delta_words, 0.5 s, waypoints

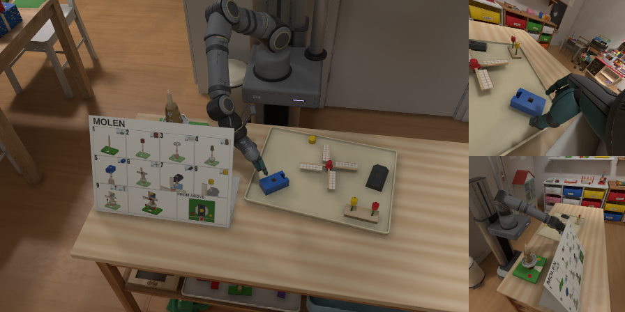R 38 963 814, 36 92 12, 32 0 -95, 36, tips 13 6 104, 12 73 105, 5 36 62. Base. Camera 1055, -3 75 66, 100 5 0

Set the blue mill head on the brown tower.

R right 34 down 36 near 18 tipnear 1 ccw 7 tipleft 3 open 1t500500500i500500500m500500499 B500500500
